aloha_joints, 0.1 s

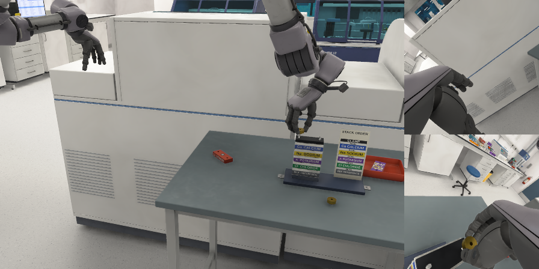R joints 15 21 69 48 -111 -131, 367 -378 189, 0 0 -100, -60 80 0, 19, tips 15 29 124, 22 63 125, 5 64 125, -12 43 55, -28 40 51. L joints -21 44 126 25 -62 28, 397 395 360, 0 0 -100, -100 0 0, 96, tips 15 12 123, 26 -105 124, 5 -106 125, -16 -106 122, -40 -102 103. Torso joints 789. Base. Camera -785 -368 628, 89 26 -38, 27 -96 -1
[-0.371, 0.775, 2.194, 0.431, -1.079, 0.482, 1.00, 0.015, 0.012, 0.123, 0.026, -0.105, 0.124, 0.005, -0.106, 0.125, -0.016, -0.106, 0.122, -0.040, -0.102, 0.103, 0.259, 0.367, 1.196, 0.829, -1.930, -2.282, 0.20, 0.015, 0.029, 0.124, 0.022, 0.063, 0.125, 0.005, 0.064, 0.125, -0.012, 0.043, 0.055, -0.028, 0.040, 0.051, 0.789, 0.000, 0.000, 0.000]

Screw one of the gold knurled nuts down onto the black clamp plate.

[-0.371, 0.775, 2.194, 0.431, -1.079, 0.481, 1.00, 0.015, 0.012, 0.123, 0.026, -0.105, 0.124, 0.005, -0.106, 0.125, -0.016, -0.106, 0.122, -0.040, -0.102, 0.103, 0.249, 0.371, 1.195, 0.838, -1.904, -2.272, 0.04, 0.017, 0.047, 0.118, 0.021, 0.054, 0.122, 0.005, 0.056, 0.122, -0.012, 0.043, 0.056, -0.027, 0.040, 0.051, 0.789, 0.000, 0.000, 0.000]
